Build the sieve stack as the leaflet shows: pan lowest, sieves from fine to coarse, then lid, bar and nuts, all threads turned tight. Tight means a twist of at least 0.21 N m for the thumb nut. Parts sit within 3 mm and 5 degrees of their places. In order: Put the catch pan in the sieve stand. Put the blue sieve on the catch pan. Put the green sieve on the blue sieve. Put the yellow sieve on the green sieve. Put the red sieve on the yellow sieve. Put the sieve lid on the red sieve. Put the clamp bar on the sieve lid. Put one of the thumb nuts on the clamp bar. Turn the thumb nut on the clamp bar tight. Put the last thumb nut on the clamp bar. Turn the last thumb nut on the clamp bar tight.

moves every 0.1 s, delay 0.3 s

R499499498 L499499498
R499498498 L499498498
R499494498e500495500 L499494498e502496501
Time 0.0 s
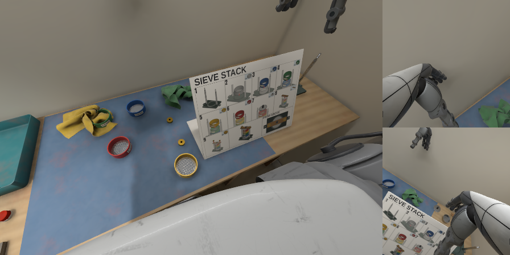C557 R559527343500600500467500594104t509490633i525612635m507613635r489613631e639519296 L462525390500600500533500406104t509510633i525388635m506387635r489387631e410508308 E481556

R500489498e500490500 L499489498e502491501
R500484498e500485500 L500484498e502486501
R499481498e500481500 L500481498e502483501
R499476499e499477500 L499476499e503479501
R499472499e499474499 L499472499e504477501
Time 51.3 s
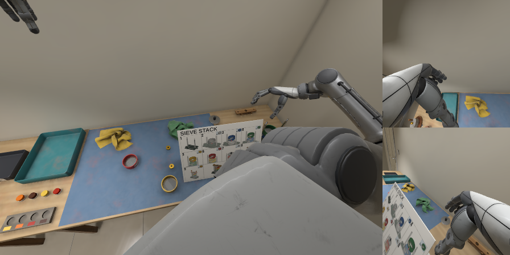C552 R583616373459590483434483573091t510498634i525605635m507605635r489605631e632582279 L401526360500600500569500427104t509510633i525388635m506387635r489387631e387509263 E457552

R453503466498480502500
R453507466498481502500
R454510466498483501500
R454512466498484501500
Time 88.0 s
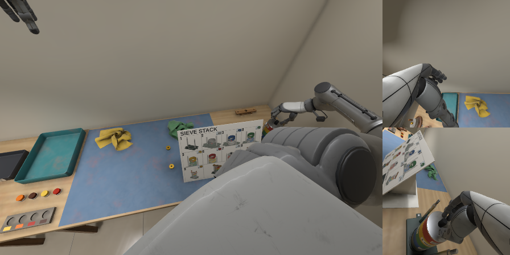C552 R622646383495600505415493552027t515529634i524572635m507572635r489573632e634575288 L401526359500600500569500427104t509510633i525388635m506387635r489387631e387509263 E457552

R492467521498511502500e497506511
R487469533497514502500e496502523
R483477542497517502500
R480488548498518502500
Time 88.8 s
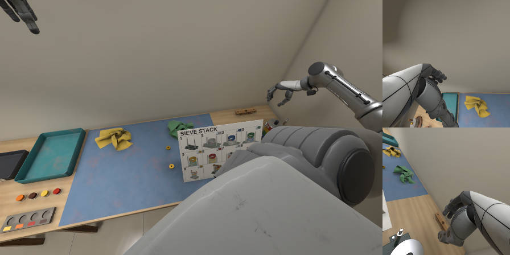C552 R614629404491600501436493576041t514522634i525579635m507580635r489580632e633572297 L401526360500600500569500427104t509510633i525388635m506387635r489387631e387509263 E457552

R487539538502515498500
R489544534503513497500
R490547530503512497500
R491549526502511497500
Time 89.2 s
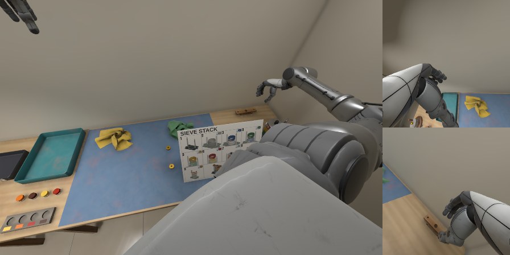C552 R607640423492600502457495590041t514522634i525579635m507580635r489580632e627576312 L401526359500600500569500427104t509510633i525388635m507387635r489387631e387509263 E457552

R493551523502509497500
R495550520502508497500
R496548516502506497500
R497537510502504497500
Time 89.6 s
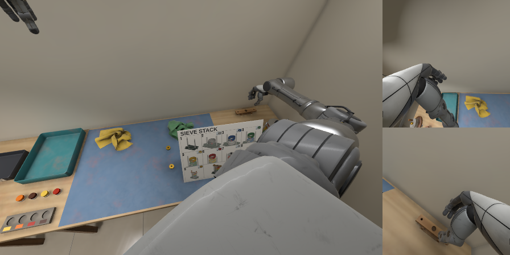C552 R603662437495600504473494596041t514522634i525579635m507580635r489580632e613591326 L401526359500600500569500427104t509510633i525388635m506387635r489387631e387509262 E457552

R498525504501502497500
R500512500
hold
hold
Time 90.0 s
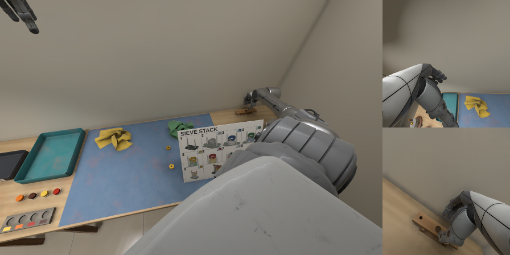C552 R602678442498600506479494598041t514522634i525579635m507580635r489580632e601599332 L402526359500600500569500427104t509510633i525388635m506387635r489387631e387509262 E457552

hold
R499504497501501500500
R499510497
R499515497
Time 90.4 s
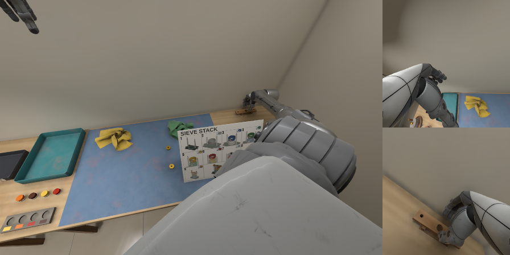C552 R602679443499600506479494598041t514522634i525579635m507580635r489580632e600600333 L402526359500600500569500428104t509510633i525388635m506387635r489387631e387509263 E457552

R499515498t500501500i500499500m500499500r500497500
R500513497t501504500i500496500m500495500r500494500
R500509498r500494500
R500504498t501504500i500496500m500495500r500494500
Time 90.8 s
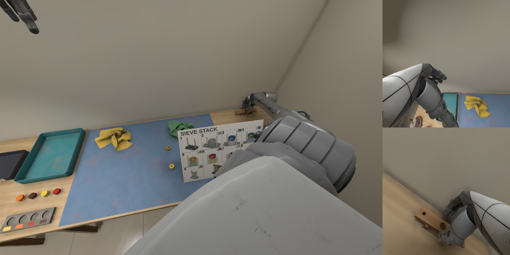C552 R602684442499600507480493598041t514522634i525579635m507580635r489580632e598602334 L402526359500600500569500428104t509510633i525388635m506387635r489387631e387509262 E457552

Ri500496500m500495500r500494500
Rt500498500i500496500m500495500r500499499
Rt500501500i501500500m499500500r500498499
Rt501510498i500498499m500500499
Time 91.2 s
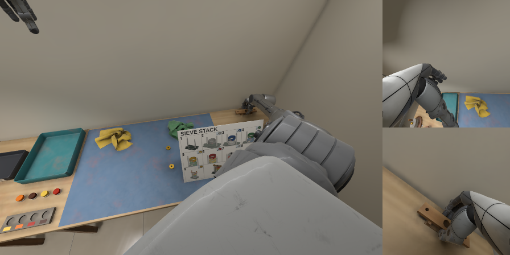C552 R602688442499600507480493598032t515526634i525574635m507574635r489572632e594603336 L402526359500600500569500427104t509510633i525388635m506387635r489387631e387509262 E457552

Rt502519496i499494498m500498499
Rt502522494i499489497m500495498r500497499
Rt501519495m500494498
Rt501519495i499487497m500493498r500496499
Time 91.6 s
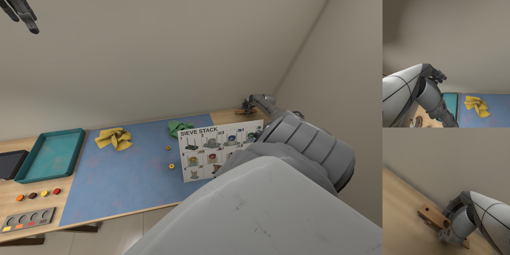C552 R602688442499600507480493598030t515527634i525574635m506573635r489572631e594603336 L402526359500600500569500428104t509510633i525388635m506387635r489387631e387509262 E457552

Rt501519495
R499497497t501520495i499488497
Rt501520494i499489497
Rt501521494m500495498
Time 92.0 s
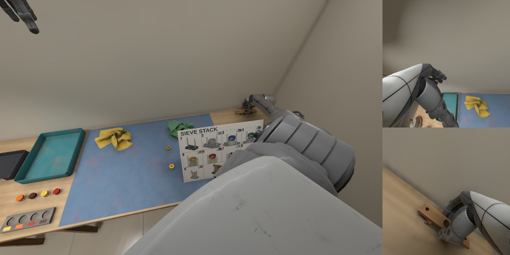C552 R602688442499600507480493598029t515527634i525573635m507572635r489572631e594603336 L402526359500600500569500427104t509510633i525388635m506387635r489387631e387509262 E457552

Rt501521494
Rt501520494
Rt501520494
R499493498t501520494
R500484497t501520494
R501471494t501520494
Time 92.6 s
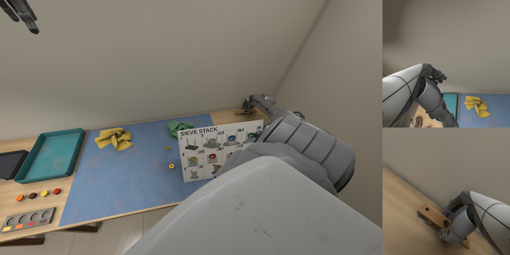C552 R602688442499600507480493598029t515527634i525573635m507572635r489572631e595604335 L402526359500600500569500427104t509510633i525388635m506387635r489387631e387509262 E457552

R501459488500499500500t501520495
R502451481500497500500t501520495
R504448475500496501500t501520495
R506451469500495501500t501521494
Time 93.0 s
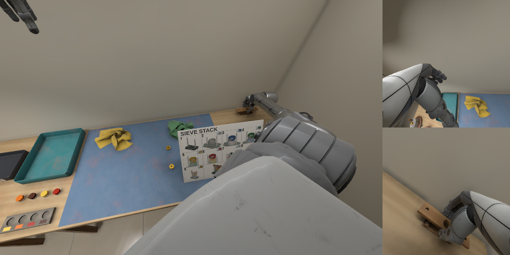C552 R602678440499600507479493598029t515527634i525573635m507572635r489572631e603600329 L402526359500600500569500427104t509510633i525388635m506387635r489387631e387509262 E457552

R507454465499495501500t501521494
R509457461499495501500t501521494
R512461458499496501500t501520494
R514467453499497501500t501520494
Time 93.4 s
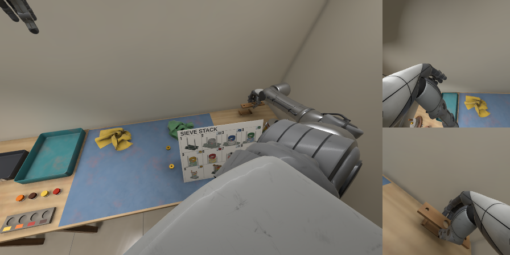C552 R604658429499600507474493596029t515527634i525573635m507572635r489572631e619589316 L401526359500600500569500428104t509510633i525388635m506387635r489387631e387509263 E457552

R516473450t501520494
R517480448t501520494e519478454
R519486447500501501500t501520495e512493450
R519492447500503500500t501520495e502515446
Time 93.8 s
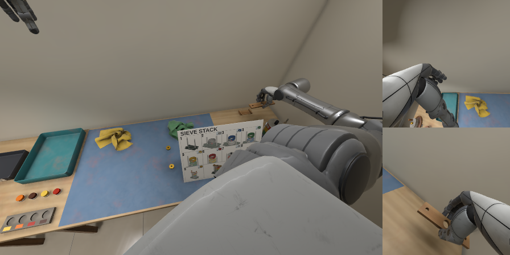C552 R610644411499600507470493595029t515527634i525573635m507572635r489572631e631578299 L401526359500600500569500428104t509510633i525388635m506387635r489387631e387509263 E457552

R518499449499504500500t501520495e494528447
R515504458499504501500t501521494e490530458
R510508471499503501500t501521494e490524473
R505507484t501521494
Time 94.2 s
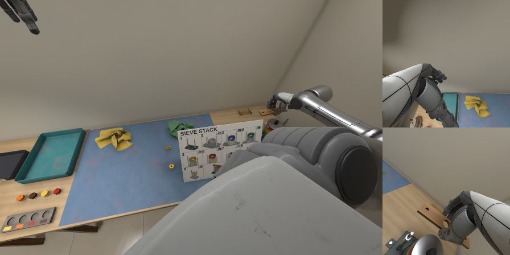C552 R617641391499600507473493596029t515527634i525573635m507572635r489572631e633581276 L401527359500600500569500427104t509510633i525388635m506387635r489387631e387509263 E457552

R503503493499501500500t501521494
Rt501521494
Rt501521494
Rt501521494
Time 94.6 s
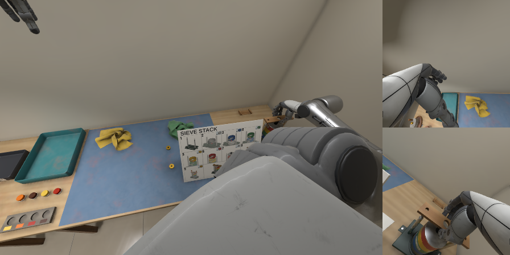C552 R620643383498600506476493597029t515527634i525573635m507572635r489572631e630587268 L401526360500600500569500428104t509510633i525388635m506387635r489387631e387509263 E457552

Rt501521494
R500499499t501521494
R500500499t501521494
Rt501521494
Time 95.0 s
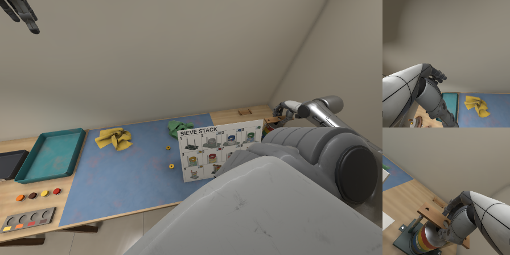C552 R620643383498600506476494597029t515527634i525573635m507572635r489572631e630587268 L401526360500600500569500427104t509510633i525388635m506387635r489387631e387509263 E457552

Rt501521494m500495499
R500499499t501521494
Rt501521494
Rt501521494
R500503499t501521494
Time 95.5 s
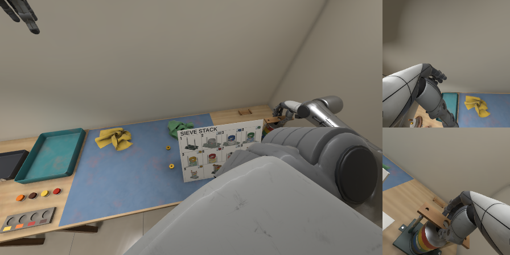C552 R620643383498600506476494597029t515527634i525573635m507572635r489572631e630587268 L401526360500600500569500427104t509510633i525388635m506387635r489387631e387509263 E457552

R500508499500499500500t501521494
R500511499t501521494
R500511498t501521494
R500511498t501521494
R500509498t501516496i499492498m499496499r500497499
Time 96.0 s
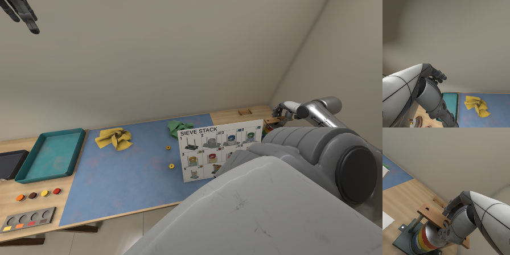C552 R620646384498600506475494597029t515527634i525573635m507572635r489572631e630588269 L401526360500600500569500428104t509510633i525388635m506387635r489387631e387509263 E457552

R499505499t500505499i500497500m500499500r500499500
Rt500499500i500501500m500501500r500501500
hold
R500500498i500501500m500501500r500501500
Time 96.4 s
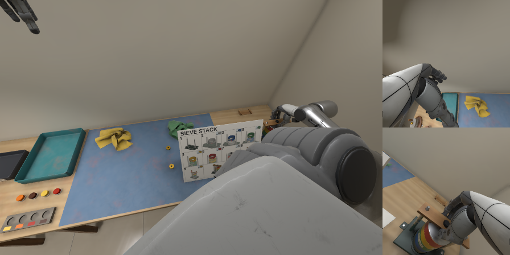C552 R620650384498600506475494597029t515527634i525573635m506572635r489572631e629591269 L401526360500600500569500427104t509510633i525388635m506387635r489387631e387509263 E457552

Rt500499500i500501500m500501500r500501500
Rt499497500i500503500m500503500r500503500
Rt499495500i500504500m500504500r500504500
Rt499494500i500502500
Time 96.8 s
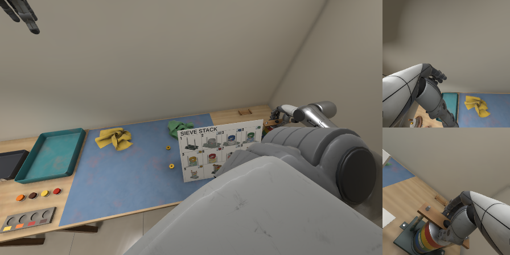C552 R620650384499600506475494597032t515526634i525575635m507574636r489573631e629591269 L401526360500600500569500428104t509510633i525388635m506387635r489387631e387509263 E457552

hold
Rt499496500
hold
hold
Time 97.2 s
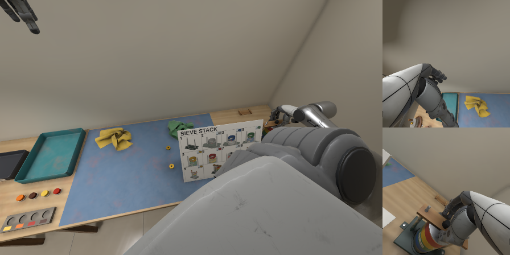C552 R620650384498600506475494597039t514523634i525578635m507578636r489577631e629591269 L401526360500600500569500428104t509510633i525388635m506387635r489387631e387509263 E457552

hold
R500492498
R500484499t500499501i500498500m500497500r500499500
R496479499501503500500t501504501
R491479499500505500500
R477480499500504501500t500502500i499499500
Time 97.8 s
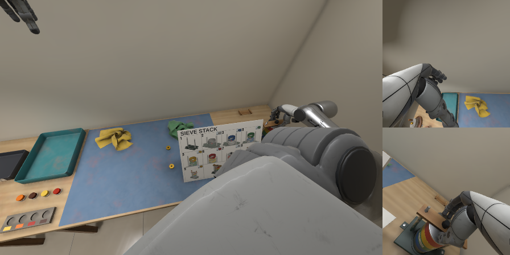C552 R620648383498600506475494597042t514520634i525577635m507578636r489577631e629589269 L401526360500600500569500427104t509510633i525388635m506387635r489387631e387509263 E457552

R463481501500501501500t500505499i499496499m500499499
R451485504500496501500t500502500i500499500m500500499
R444488507500493501500i500501500m500501500
R442492509500492502500
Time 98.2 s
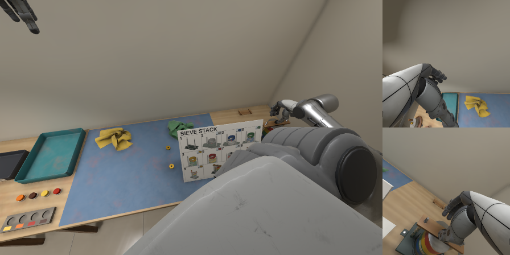C552 R611640384498600506480494598034t514524634i525575635m507575635r489576631e629590269 L401526360500600500569500428104t509510633i525388635m506387635r489387631e387509263 E457552

R442496511500492502500
R443500513499492501500
R443503514499493500500
R443507512
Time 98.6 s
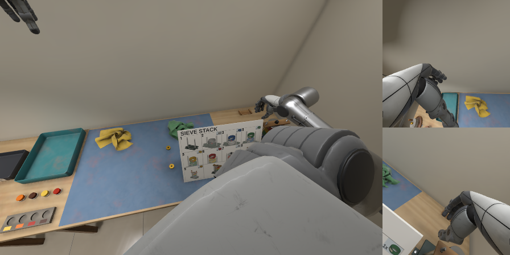C552 R588637388496600505470494595034t514525634i525576635m507576635r489576631e627595278 L401526360500600500569500428104t509510633i525388635m507387635r489387631e387509263 E457552

R442510508e474530531
R443512502500502501500e469535524
R443514496500504500500
R443514491499505500500
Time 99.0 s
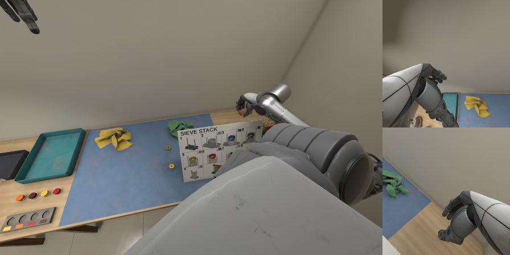C552 R565640393496600504465495593034t514525634i525576635m507576635r489576631e620603291 L402526360500600500569500428104t509510633i525388635m506387635r489387631e387509263 E457552

R443513488499506500500
R443511487500506500500
R442509487500505500500
R442507488500505500500
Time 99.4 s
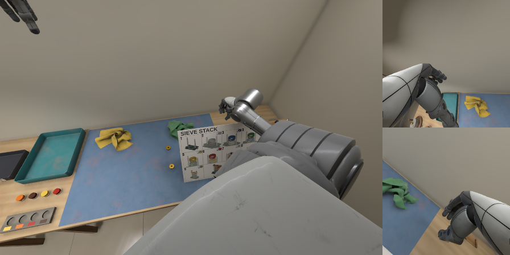C552 R542646391496600503472496596034t514525634i525576635m507576635r489576631e605618298 L402526359500600500569500428104t509510633i525388635m506387635r489387631e387509263 E457552

R442505489499504500500
R441502489499503500500
R441500489499503500500
R441499489500503500500
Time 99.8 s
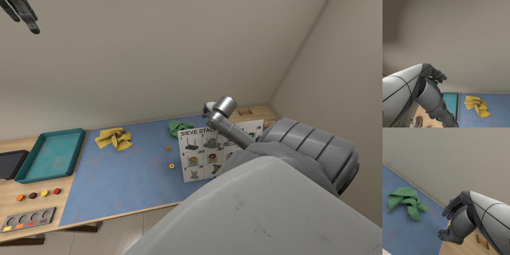C552 R518650386497600503479496598034t514525634i525576635m507576635r489576631e587629303 L402526359500600500569500428104t509510633i525388635m506387635r489387631e388509263 E457552

R441498489500502500500
R441498487499503500500
R443499486499504500500e447507512
R446502482499506500500
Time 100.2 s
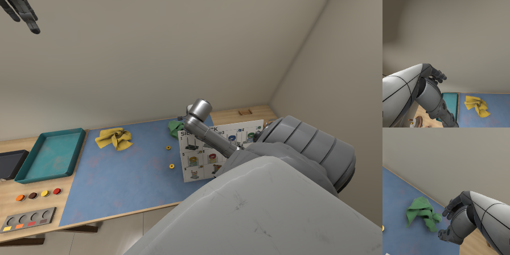C552 R497650383497600503482497598034t514525634i525576635m507576635r489576631e572635308 L402526359500600500569500428104t509510633i525388635m506387635r489387631e388509263 E457552

R453505479499507499500
R464511477499508499500
R476519477500508499500
R487533479500508499500e489506481
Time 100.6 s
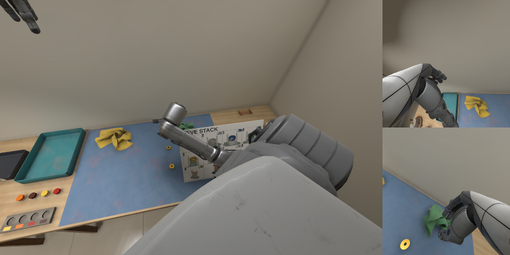C552 R472651375498600501491499600034t514525634i525576635m507576635r489576631e545639311 L402526359500600500569500428104t509510633i525388635m507387635r489387631e388509263 E457552

R495544481499507499500e499506480
R499551487e507504485
R500550491e511502493
R501539496e510500499
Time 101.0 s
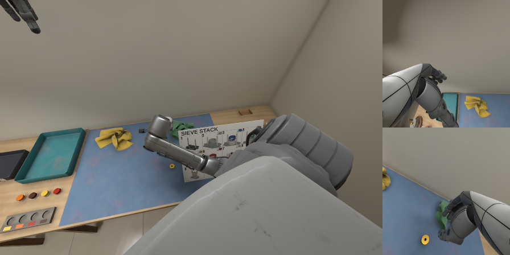C552 R466661368500600501501499600034t514525634i525576635m507576635r489576631e539641306 L402526359500600500569500428104t509510633i525388635m506387635r489387631e389509263 E457552

R502526498
R501512499
hold
hold
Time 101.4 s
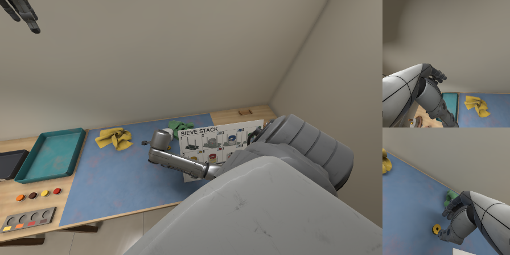C552 R465680365500600500503500600034t514525634i525576635m507576635r489576631e543642301 L402526359500600500569500428104t509510633i525388635m506387635r489387631e388509263 E457552

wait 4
R500499500
hold
hold
hold
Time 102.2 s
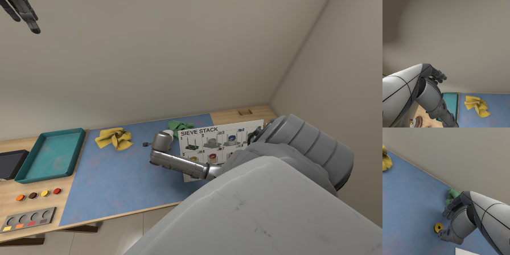C552 R465681365500600500503500600034t514525634i525576635m507576635r489576631e544642301 L402526359500600500569500428104t509510633i525388635m506387635r489387631e388509263 E457552

R501504497
R502510496
R501514497
R501516498t500502500i500499500m500498500r500498500
R501514498t501505500i500496500m500495500r500495500
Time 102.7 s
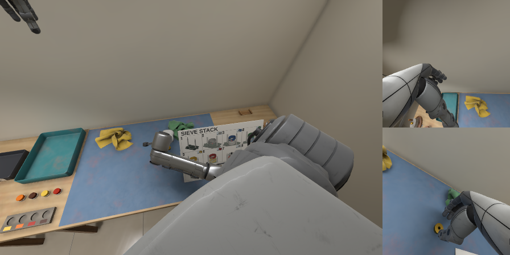C552 R466683365500600500503500600034t514525634i525576635m507576635r489576631e544643300 L402526359500600500569500427104t509510633i525388635m506387635r489387631e388509263 E457552

R501510498t501505500m500495500r500495500
R500504499t501505500i500496500m500495500r500495500
Rt501504500i500496500m500495500r500495500
Rt500501500i500496500m500495500r500495500
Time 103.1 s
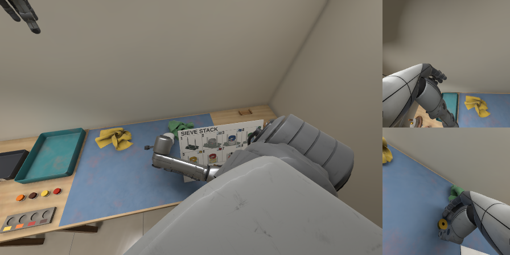C552 R466689365500600500503500600028t515529634i525573635m507572635r489573631e544643299 L402526359500600500569500428104t509510633i525388635m506387635r489387631e388509263 E457552

Ri501500500m500499500r500495500
Rt501509498i500497499m500498499
Rt502518495i499493498m500496498
Rt502523493i498489497m499494497
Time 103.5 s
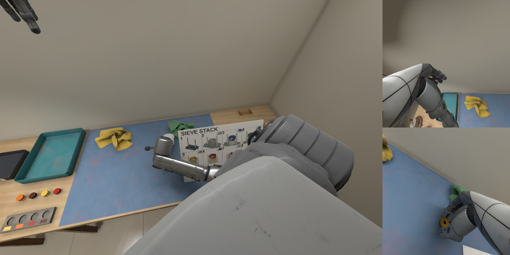C552 R466690365500600500503500600022t515530635i525570635m507568636r489567631e544643299 L402526359500600500569500427104t509510633i525388635m506387635r489387631e388509263 E457552

Rt502520493m499493497
R500498499t501516495i499490497r500499500
R500490499t501513496
R500479499500501500500t500513496i499490497
